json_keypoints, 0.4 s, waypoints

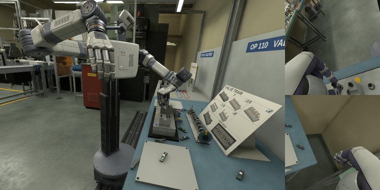R 545 -421 1206, 0 0 -100, 95 -30 0, 96, tips 15 -12 123, 21 106 124, 4 106 125, -13 107 122, -28 104 102. L 495 0 994, -1 0 -100, 65 76 -1, 1, tips 15 -35 124, 16 -56 125, 7 -45 63, -10 -42 56, -22 -41 51. Base. Camera 939 -646 1270, -67 69 -28, 71 71 7
{"right": {"points": [545.4, -420.8, 1326.4, 490.0, -403.5, 1206.4, 600.7, -438.0, 1206.3], "thumb": [14.9, -12.1, 123.1], "index": [21.1, 105.7, 124.2], "middle": [4.0, 106.3, 125.3], "ring": [-12.5, 106.7, 121.6], "little": [-28.1, 104.4, 102.2]}, "left": {"points": [496.3, 0.2, 1113.7, 501.6, 7.8, 993.6, 487.9, -8.4, 993.9], "thumb": [15.4, -34.6, 123.8], "index": [16.0, -56.4, 125.2], "middle": [6.7, -45.2, 62.7], "ring": [-9.8, -42.0, 56.3], "little": [-21.8, -41.4, 51.1]}, "base": [0.0, 0.0, 0.000]}

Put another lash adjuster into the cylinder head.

{"right": {"points": [544.4, -420.1, 1326.4, 489.4, -402.7, 1206.3, 600.2, -437.2, 1206.6]}, "left": {"points": [497.3, 0.3, 1077.4, 503.4, 7.3, 957.3, 490.5, -8.0, 957.4], "thumb": [16.3, -45.1, 120.2], "index": [17.7, -46.0, 121.7], "middle": [6.6, -45.3, 62.6], "ring": [-9.9, -42.2, 56.1], "little": [-21.4, -41.4, 51.0]}, "base": [-0.3, 0.4, 0.000]}
